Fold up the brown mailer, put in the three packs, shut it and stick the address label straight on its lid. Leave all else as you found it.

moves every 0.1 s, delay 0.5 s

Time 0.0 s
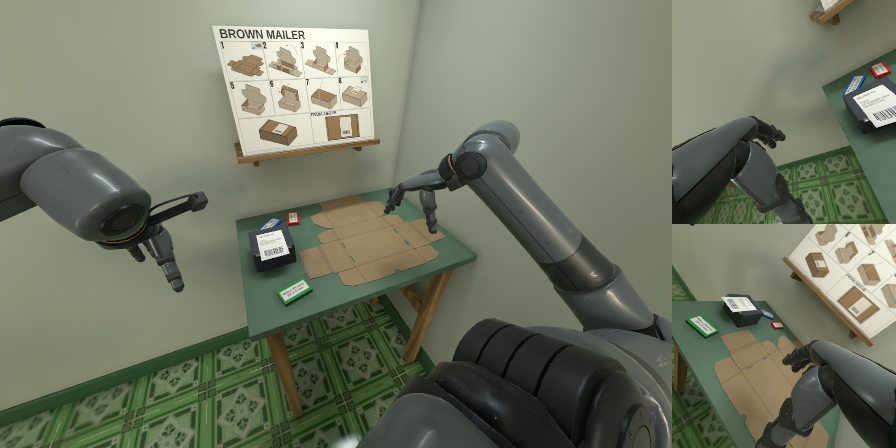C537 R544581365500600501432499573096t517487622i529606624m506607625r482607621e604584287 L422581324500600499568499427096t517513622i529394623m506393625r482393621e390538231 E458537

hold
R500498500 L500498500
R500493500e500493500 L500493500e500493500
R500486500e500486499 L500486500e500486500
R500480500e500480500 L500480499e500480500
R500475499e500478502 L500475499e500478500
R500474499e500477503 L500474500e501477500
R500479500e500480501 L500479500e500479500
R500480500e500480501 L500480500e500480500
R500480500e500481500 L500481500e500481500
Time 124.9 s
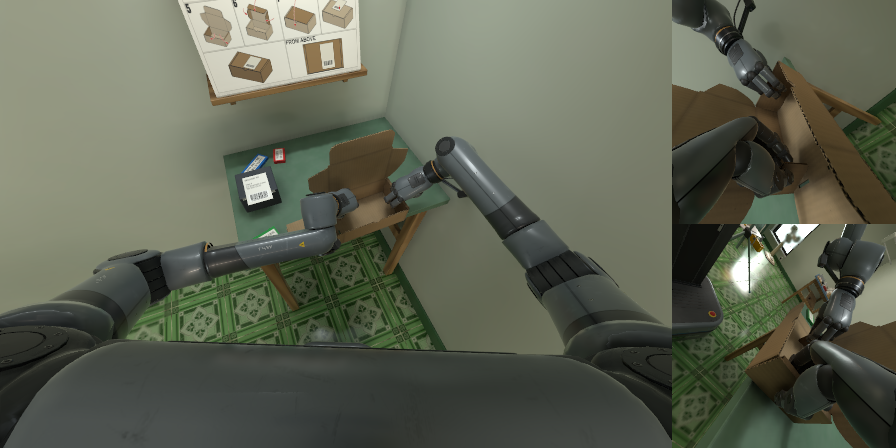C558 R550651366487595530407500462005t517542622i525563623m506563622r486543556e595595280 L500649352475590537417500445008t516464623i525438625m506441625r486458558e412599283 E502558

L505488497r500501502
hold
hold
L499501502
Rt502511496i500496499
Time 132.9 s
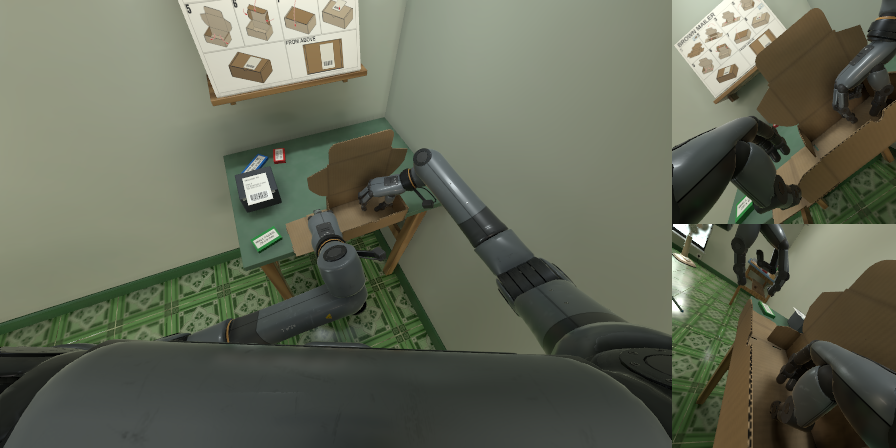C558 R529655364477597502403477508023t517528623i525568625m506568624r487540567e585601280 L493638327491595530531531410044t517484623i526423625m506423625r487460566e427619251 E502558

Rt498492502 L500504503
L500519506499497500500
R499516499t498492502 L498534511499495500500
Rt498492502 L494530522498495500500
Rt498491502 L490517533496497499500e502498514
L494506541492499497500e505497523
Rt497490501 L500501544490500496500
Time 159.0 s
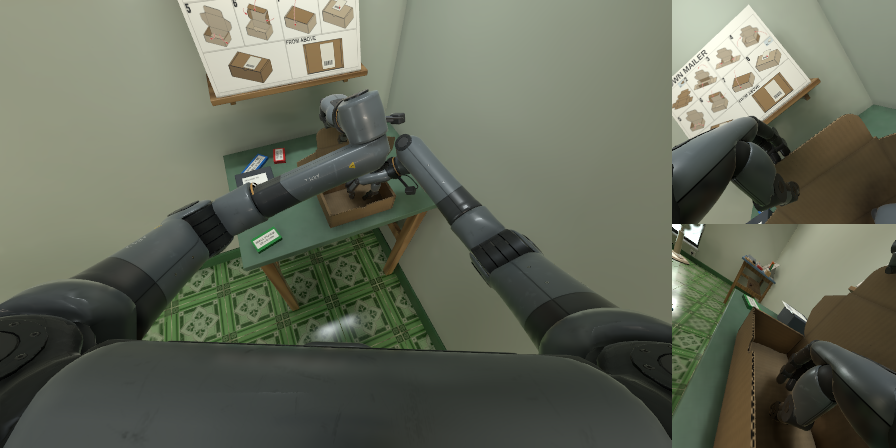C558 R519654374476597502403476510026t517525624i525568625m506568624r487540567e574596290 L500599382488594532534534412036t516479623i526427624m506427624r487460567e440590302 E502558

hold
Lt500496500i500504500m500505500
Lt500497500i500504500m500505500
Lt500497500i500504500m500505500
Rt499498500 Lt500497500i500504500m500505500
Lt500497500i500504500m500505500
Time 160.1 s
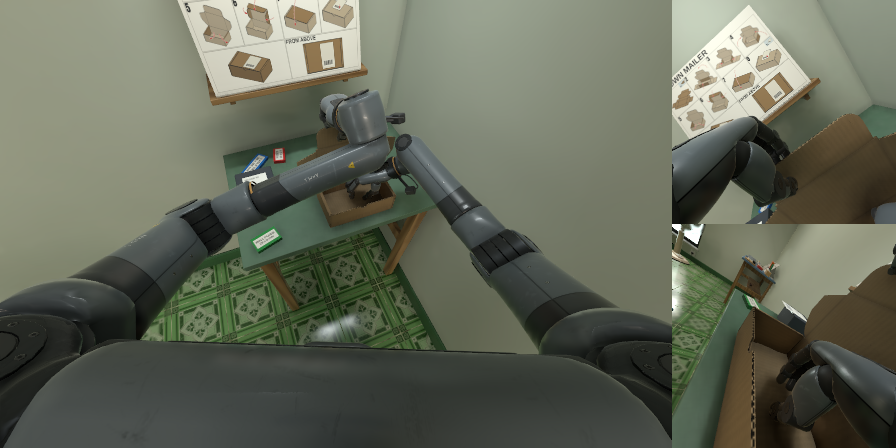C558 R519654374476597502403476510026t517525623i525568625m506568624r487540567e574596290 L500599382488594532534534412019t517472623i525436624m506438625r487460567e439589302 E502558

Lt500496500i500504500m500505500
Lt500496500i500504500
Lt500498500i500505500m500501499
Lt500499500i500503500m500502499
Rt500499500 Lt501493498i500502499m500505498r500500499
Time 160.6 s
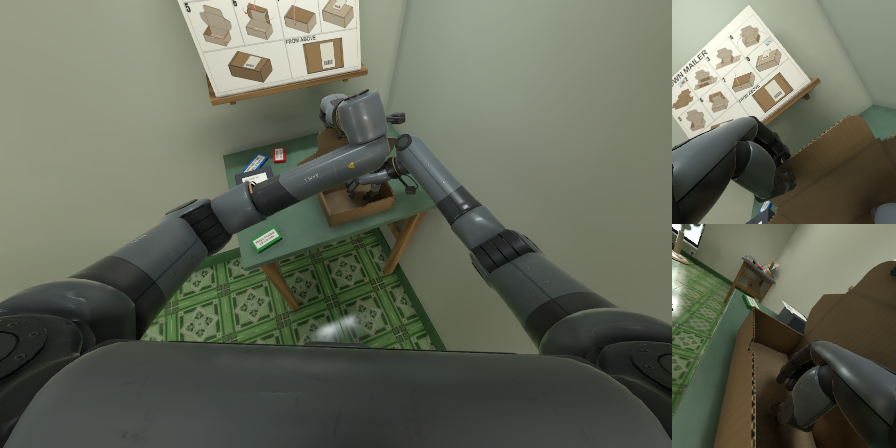C558 R519654374476597502403476510026t517525623i525568625m506568624r487540567e574596290 L500599382488594532534534412006t517466623i525442624m506446625r487460567e439589302 E502558

Lt502486495i500504497m500509496r500500497
Lt502482493i500506497m500510495
Rt500499501 Lr500500497
Lm500511494r500500497
Li499507497r500500497
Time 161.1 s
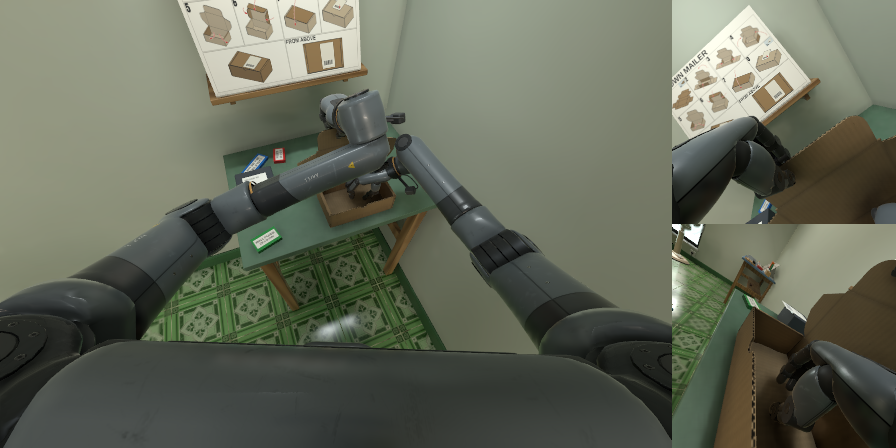C558 R519654374476597502403476510026t517525623i525568625m506568624r487540567e574596290 L500599382488594532534534412000t517464623i524447624m506448625r487460566e439589302 E502558

Lr500500497
hold
Lr500499497
hold
hold
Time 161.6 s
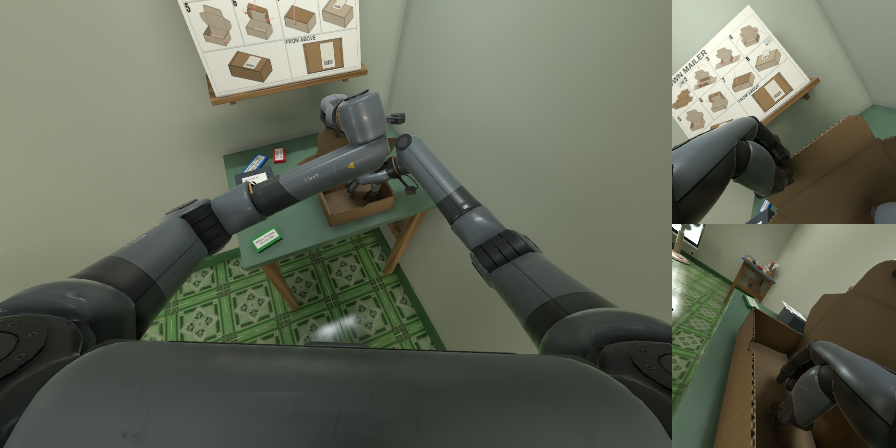C558 R519654374476597502403476510026t517526624i525568625m506568624r487540567e574596290 L500599382488594532534534412000t517462623i524447624m506448625r487459562e439589302 E502558

Lr500499498
Rt500498500
hold
L502501497504500502500
L504503491510500504500
L505505487515500505500
L505506487517500506500
L504508490517499507500
L502509494516499507500
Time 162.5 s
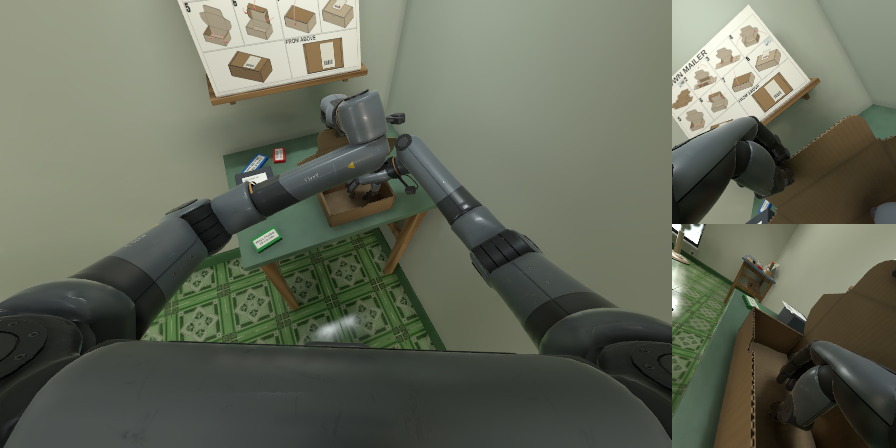C558 R519654374476597502403476510026t517526624i525568625m506568624r487540567e574596290 L500599382487594532534535413000t517462623i524447624m506448625r486458556e439590301 E502558

Rt500499500 L501510497516500506500e496500499
L501511499516500506500e496499500
L500512500516500506500t502486495m500513493r500499500
L500514501516500507500
L499517504516499507500t503488496i499510496m500514492
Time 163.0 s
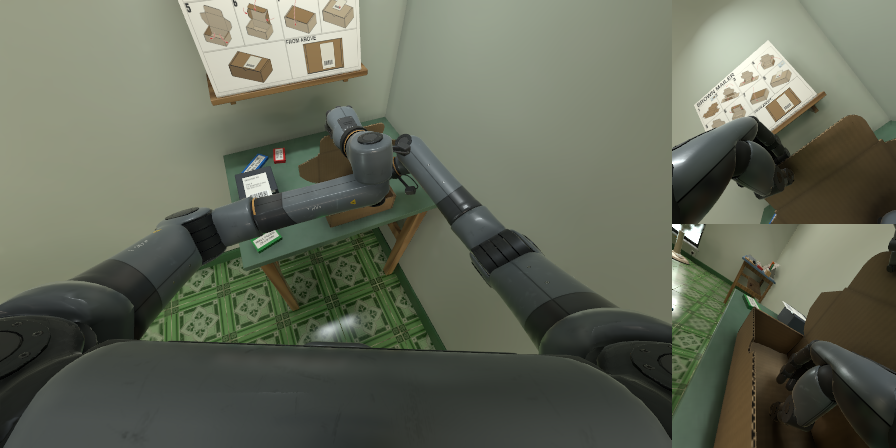C558 R519654374476597502403476510026t517525624i525568625m506568624r487540567e574596290 L502600377478579557528562427000t516462622i524446624m506447625r486458556e437593299 E502558

L498521506516499507500
L497526508514500506500
Rt501499500 L497529510512500505500t502491497i499511496m500516491
L496529510508500504500
L497528510504500502500t502488496i499508497m500515493
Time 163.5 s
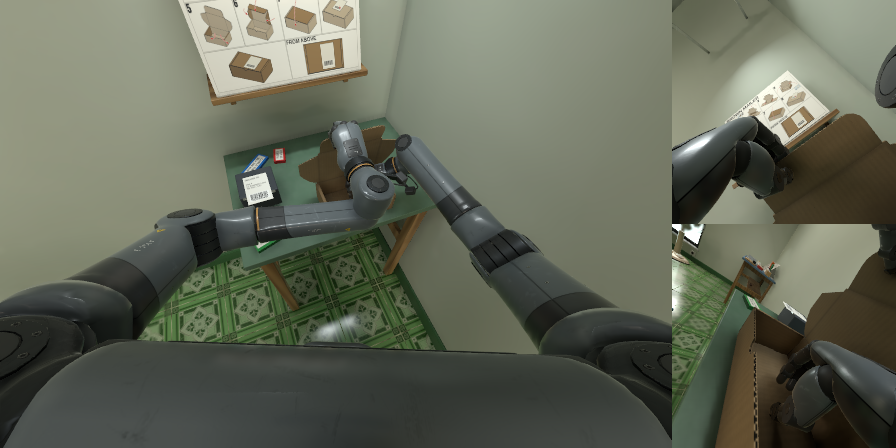C558 R519654375476597503403476510026t516525623i525568625m506568624r487540567e574596291 L503602376470554579519584450000t516459622i524444624m506445626r486457556e437593300 E502558

L497522508t503486495i499506498m500513494
L498513505500500500500
hold
hold
Rt500499501
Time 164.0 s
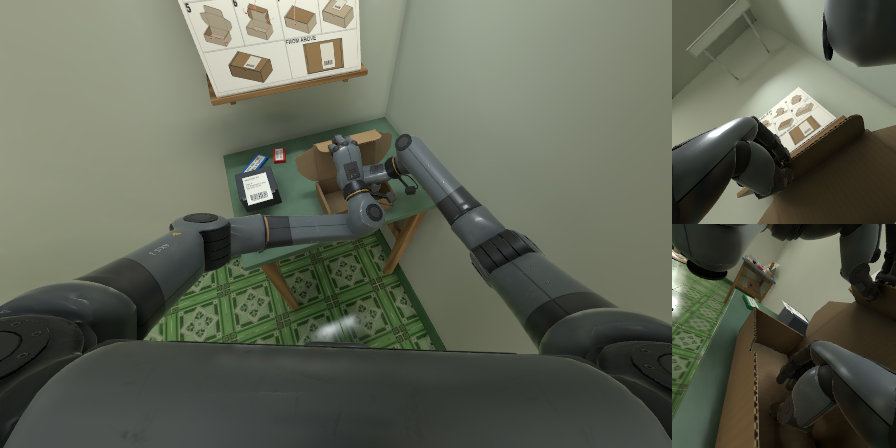C558 R519654374476597502403476510026t517525623i525568625m506568624r487540567e574596290 L501612379466531588511595471000t516462623i524447623m506447625r486457556e442595297 E502558

L499507501
L500505499t501491498i500503499m500507497
L501502497496500498500t499500500i500501500m500501500
L502500495495500498500t500501500i500499500m500499500
L502497494496500498500t500501500i500499500m500499500e495498502
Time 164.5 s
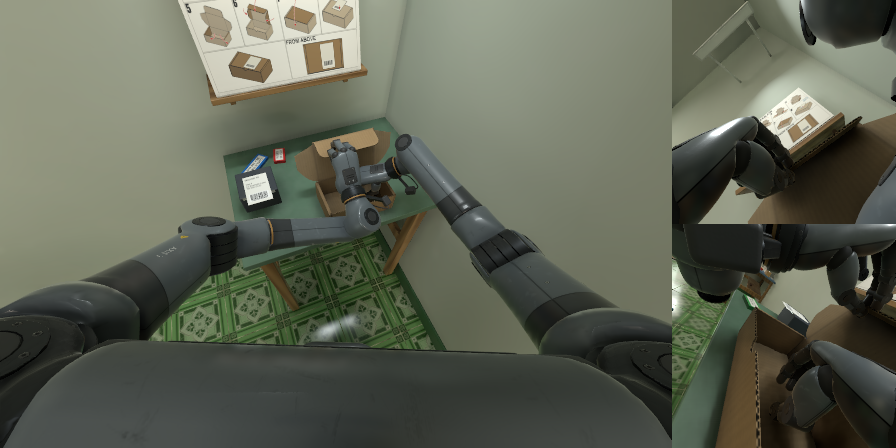C558 R519654375476597503403476510026t517525624i525568625m506568624r487540567e574596290 L501615381465528589510596473001t517463623i524447624m506446626r486457556e443596297 E502558

L502495494496500499500t500502499i500498499m500498499
L502494494497500499500t500503500i500498500m500498500
L503494492497500498500t500508500i501491500m500489499r500502504
L503492491496500499500t501513500i502483500m500482498r500503506
Rt499500500 L504489488494500498500t501516500i502478499m500478498r500502507
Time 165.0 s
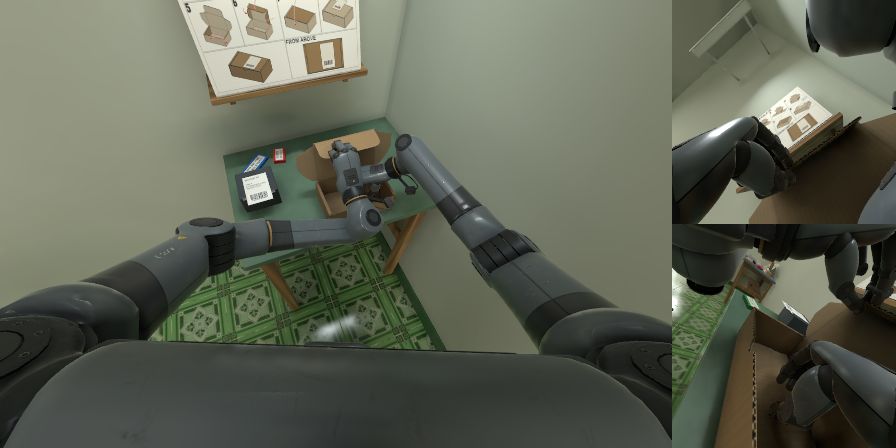C558 R519654374476597502403476510026t517525624i525568625m506568624r487540567e574596290 L502614378466533588512594469005t516465624i524444625m506444626r486457556e441595297 E502558

L506484483491500497500t500515500i502479499m500485500r500501505
Rt499500499 L508480478488500496500t500508500i501491500m500494501r500500504
L510477475486499495500i500500501m500500501e503511489
L508481480489499496500e507515486
Rt499499500 L503490490495500498500m500501500r500500501
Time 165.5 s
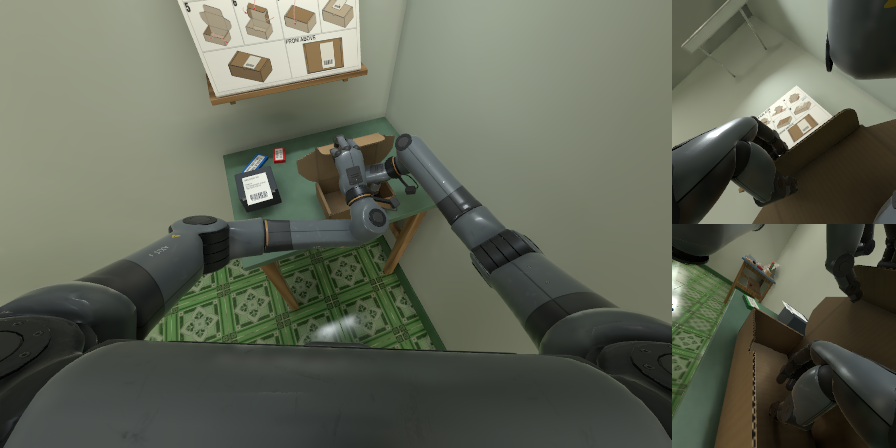C558 R519654374476597502403476510026t517525624i525568625m506568624r487540567e574596290 L503609372467540585514592462036t517478624i526427624m506425624r487460562e439595297 E502558

Li500501500
hold
hold
hold
Rt500499501
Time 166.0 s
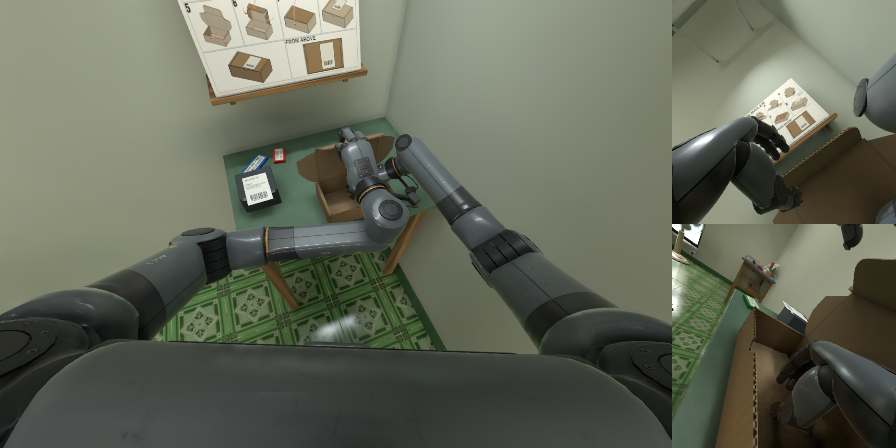C558 R519654374476597502403476510025t517526623i525568625m506568624r487540567e574596290 L507601362471558576520581445050t517486624i527419625m506420625r487460566e439600293 E502558

L501499500
hold
hold
hold
R503479503t500493500i501505500m500505500 Lt500506500i500495500m500495500
R507458505500502501500t500492500 Lt500511500i501489500m500489500e502505494
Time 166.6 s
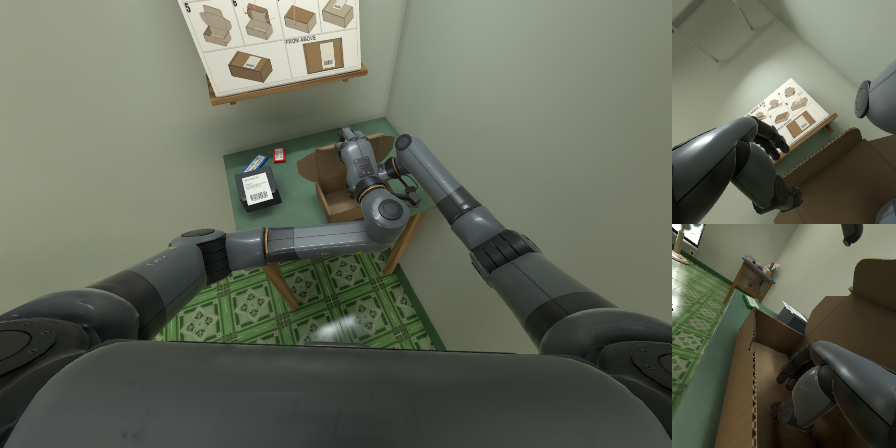C558 R519654374476597502403476510025t517526624i525568625m506568624r487540567e574596290 L508601362470558576520581446050t517486624i527420625m506420625r487460567e439599293 E502558

R510453504500504501500t500496500 L497502497498500499500t500516500i501485500m500484500
R512461501499506501500 L494504493496501498500t500517500i502484500m500483500e495510489
R516473498497510501500t500501500 L488508489492501498500t500513499i501491500m500488499
R519483495496514501500 L482512486488502497500i500496500
R521491492496516501500 L480514483486503496500i500498500m500498500
R523494490496517501500 L478514480485503496500
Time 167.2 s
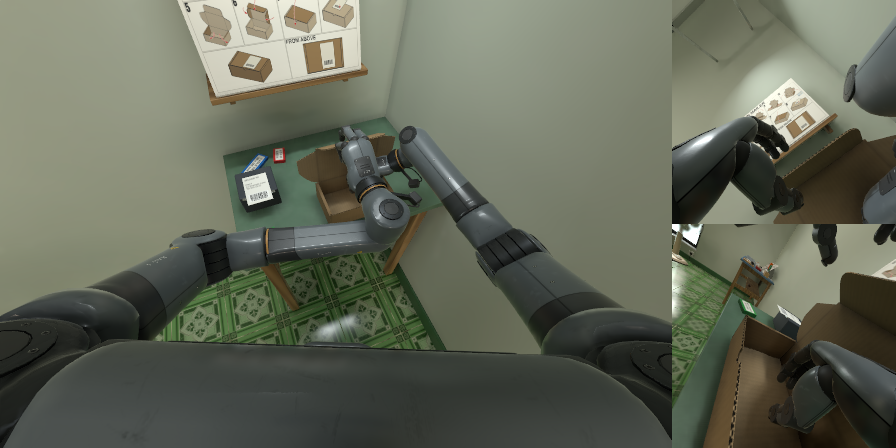C558 R521643375476597503404476512036t517520624i526572625m506572624r487540567e580595289 L508601362471559576521581445066t517494624i527412625m506412625r487460567e440601291 E502558

R524495489496518501500 L478515479485503496500i500499500
R523495490496518501500 L478516481485502496500
R523496490495518500500 L478516481484502496500e478505481
R523495491495518500500 L478516481484503495500
R523495491496518501500 L477516481485503495500
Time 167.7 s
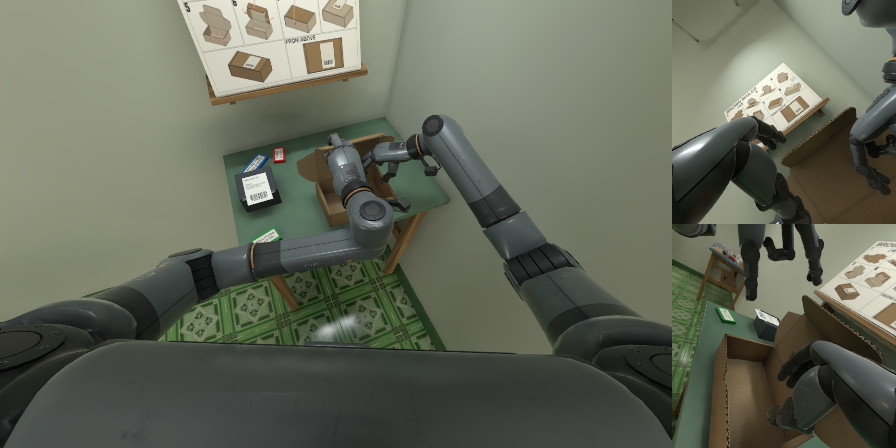C558 R531631373475597503410476535036t517520624i526573625m506573624r487540567e591598279 L500607354477574563522567429096t517510623i529398625m506397625r487460567e430607282 E502558

R523495490496518501500 L478516481485502496500
R523496489495518500500 L478516481484502496500
R523495490495518500500 L478517481484503496500
R524496491496517501500 L478517481484503496500e479496478
R522496491496516501500 L479515483486503496500
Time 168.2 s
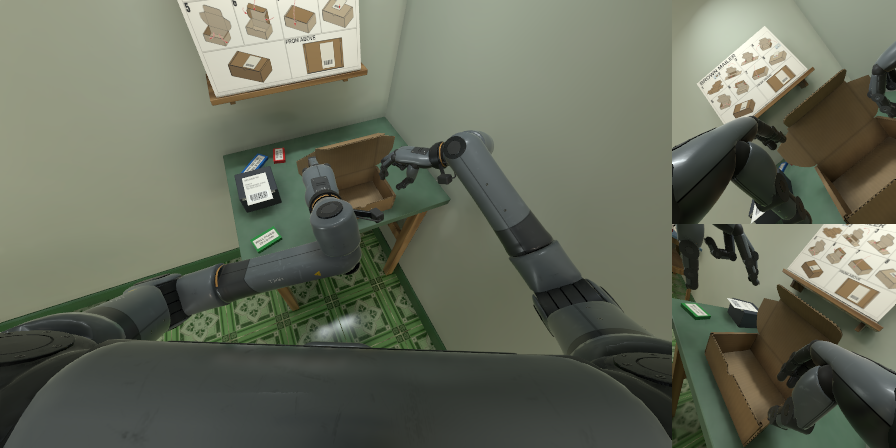C558 R544628368475597504428479566036t517520624i526573625m506573624r487540567e599600265 L488616342488591540523542412096t517510623i529398625m506397625r487460567e417609270 E502558

R513497494497510500500 L487509489491502498500
hold
hold
R501501501500500500500
hold
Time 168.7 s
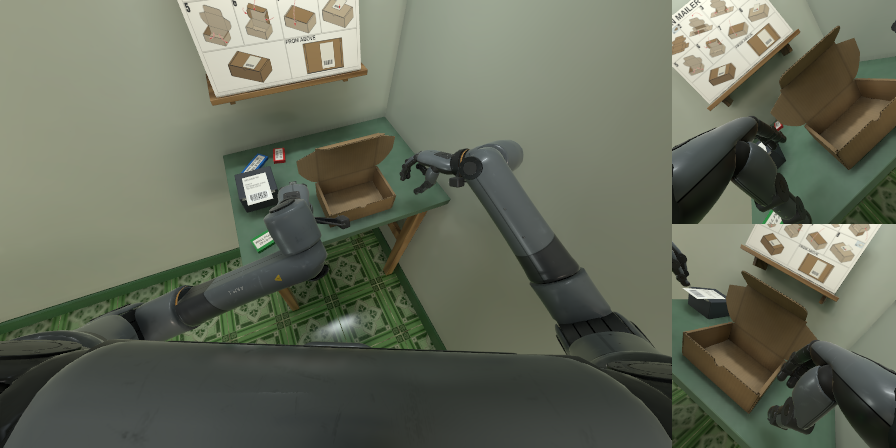C558 R556626362475597504454484587036t517520624i526573625m506573624r487540567e603602254 L476626331497599512520512403096t517510623i529398625m506397625r487460567e407609257 E502558

hold
L499500500
hold
L499501500
hold
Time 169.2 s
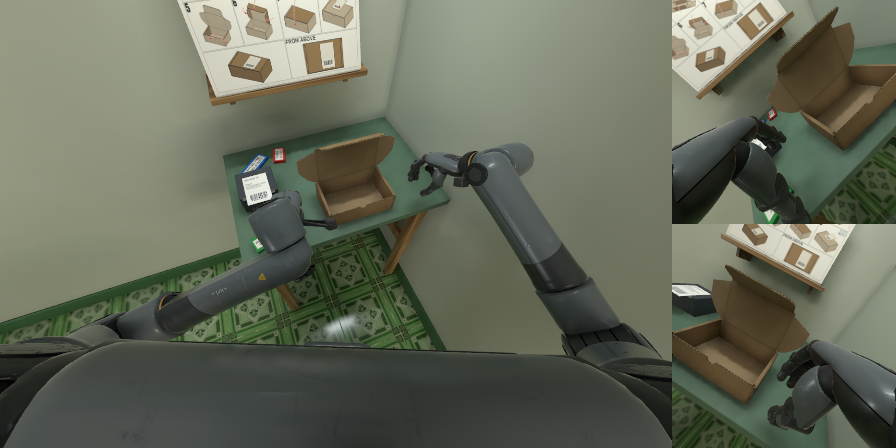C558 R559626361475597504459486590036t517520624i526573625m506573624r487540567e603602253 L474627329498600507519507402096t517510623i529398625m506397625r487460567e406608256 E502558

R499499499
hold
R500500500 B504500500
B516500500
B529500500
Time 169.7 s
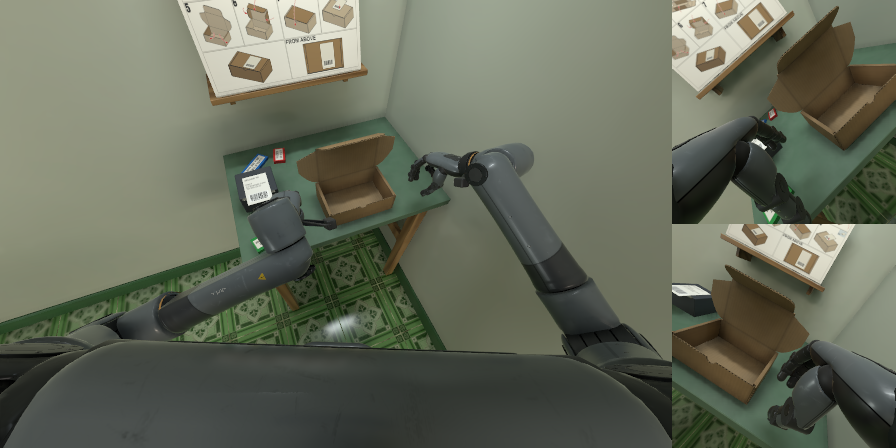C558 R559626361475597504459486590036t517520624i526573625m506573624r487540567e603602253 L474627329498600507519507402096t517510623i529398625m506397625r487460567e406608256 E502558

B535500500
B529500501
hold
hold
hold
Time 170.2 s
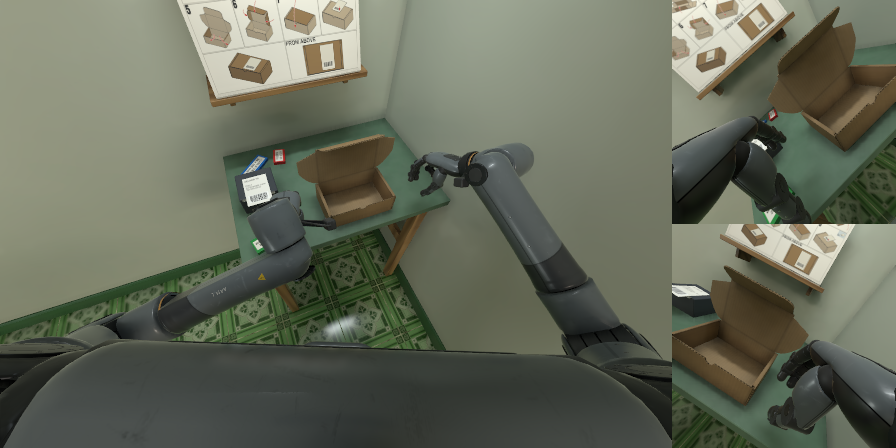C558 R559625362475597505459485590036t517520624i526573625m506573624r487540567e603602257 L474627329498600508519508402096t517510623i529398625m506397625r487460567e406609260 E502558

hold
hold
hold
hold
hold
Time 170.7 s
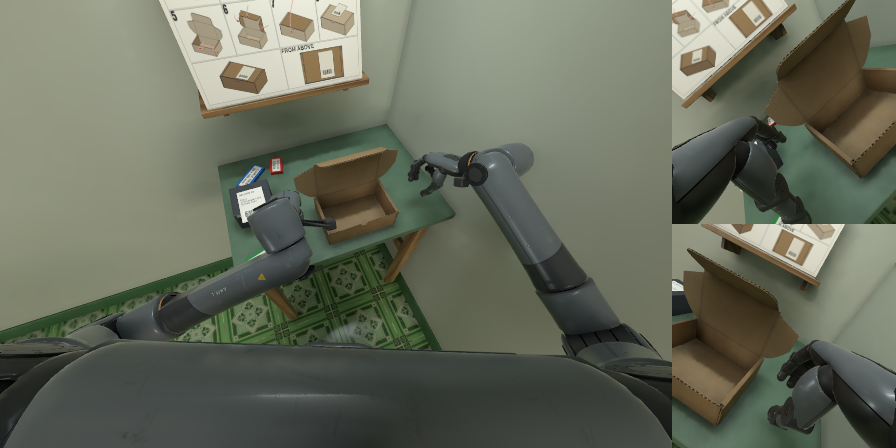C558 R558626361475597504459486590036t517520624i526573625m506573624r487540567e603602252 L474628328498600506519507402096t517510623i529398625m506397625r487460567e406608255 E502558

hold
hold
L486497520498497500500
L472494538497494499500
L468492545497494499500
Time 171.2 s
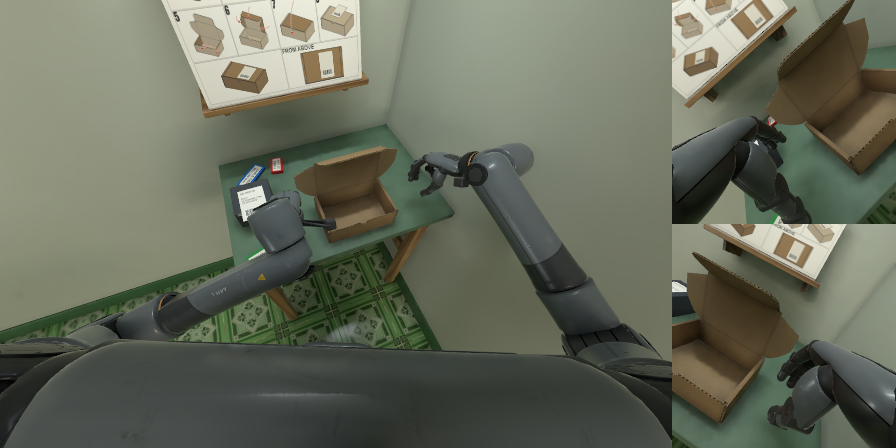C558 R558626361475597504459486590036t517520624i526573625m506573624r487540567e603602252 L474628328498600507519507402096t517510623i529398625m506397625r487460567e406608256 E502558

L470492546498495499500e497490520
L473494547
L476496548499499500500
L479499550500501500500
L482501551501502500500
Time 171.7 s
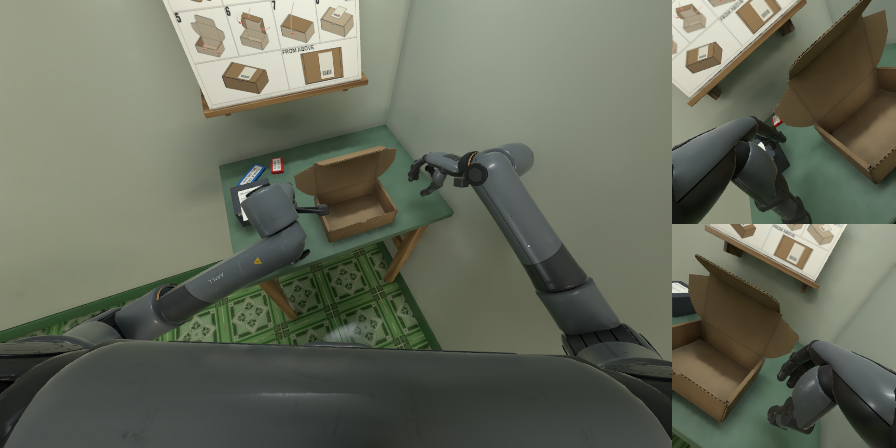C558 R558626361475597504459486590036t517520624i526573625m506573624r487540567e603602253 L466626339499600504525504403096t517510623i529398625m506397625r487460567e405607260 E502558

L485506550501503500500
L489512549501503500500
L494520548501503500500
L497526547501503500500e516491525
L497531543501503500500e517491523
